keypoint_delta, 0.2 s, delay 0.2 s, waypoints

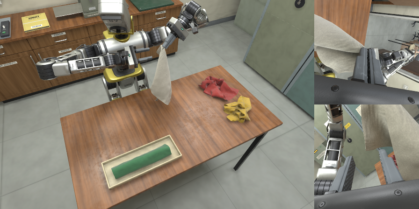R -42 628 892, 95 0 33, 29 43 -86, 42. L 43 547 845, -61 63 -47, -61 -76 -22, 2. Base. Camera 1845, 0 76 65, 100 -1 0

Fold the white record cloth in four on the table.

R516499506501500499501499498 L501501500502502500496495498 B500500500
